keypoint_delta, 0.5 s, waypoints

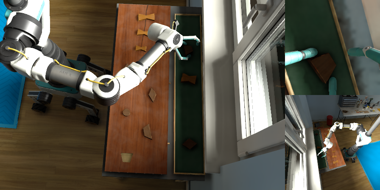R 251 1341 684, 61 78 16, 59 -31 -74, 66, tips 0 -39 199, 34 20 200, -34 20 200. Base. Camera 1377, 0 95 31, 100 0 0

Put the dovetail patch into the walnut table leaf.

R501505500506496493494502507t500505500i496498500m504497500 B500500500
